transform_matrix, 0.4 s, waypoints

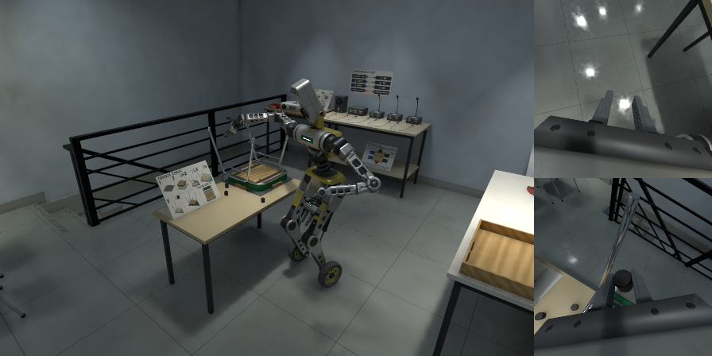R 322 -737 1013, 41 -63 -66, -53 -75 39, 29. L 329 268 720, 52 -7 -85, -14 -99 0, 34. Base. Camera 1430 1507 1720, -51 -76 -40, -83 56 0
right matrix: 0.743 -0.530 0.409 0.322 -0.188 -0.752 -0.632 -0.737 0.643 0.393 -0.658 1.013; gripper: 0.029
left matrix: 0.842 -0.138 0.521 0.329 -0.117 -0.990 -0.073 0.268 0.526 0.001 -0.850 0.720; gripper: 0.034
base: 0.000 0.000 0.000

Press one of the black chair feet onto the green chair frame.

right matrix: 0.380 -0.823 0.422 0.368 -0.439 -0.563 -0.701 -0.772 0.814 0.081 -0.575 1.087; gripper: 0.000
